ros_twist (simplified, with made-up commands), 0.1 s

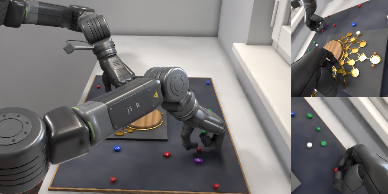R 668 -94 18, 0 -1 -100, 94 34 0, 6, tips 18 32 106, 18 62 108, 7 44 74, -10 41 66, -21 39 60. L 444 91 29, 0 0 -100, -70 71 0, 3, tips 18 -34 106, 19 -58 108, 7 -45 62, -10 -42 56, -22 -42 51. Base. Camera 556 -702 491, -3 88 -48, 100 4 1

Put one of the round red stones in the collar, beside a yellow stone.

right_twist: {linear: {x: 0.003, y: 0.003, z: -0.016}, angular: {x: 0.00, y: 0.00, z: 0.00}}
right_gripper: {position: 0.006}
right_thumb: {thumb_x: 0.000, thumb_y: 0.000, thumb_z: 0.000}
right_index: {index_x: 0.000, index_y: 0.000, index_z: 0.000}
right_middle: {middle_x: 0.000, middle_y: 0.000, middle_z: 0.000}
right_ring: {ring_x: 0.000, ring_y: 0.000, ring_z: 0.000}
right_little: {little_x: 0.000, little_y: 0.000, little_z: 0.000}
left_twist: {linear: {x: 0.002, y: -0.001, z: -0.015}, angular: {x: 0.00, y: 0.00, z: 0.00}}
left_gripper: {position: 0.000}
left_thumb: {thumb_x: 0.000, thumb_y: 0.000, thumb_z: 0.000}
left_index: {index_x: 0.000, index_y: 0.000, index_z: 0.000}
left_middle: {middle_x: 0.000, middle_y: 0.000, middle_z: 0.000}
left_ring: {ring_x: 0.000, ring_y: 0.000, ring_z: 0.000}
left_little: {little_x: 0.000, little_y: 0.000, little_z: 0.000}
cmd_vel: {linear: {x: 0.000, y: 0.000}, angular: {z: 0.00}}
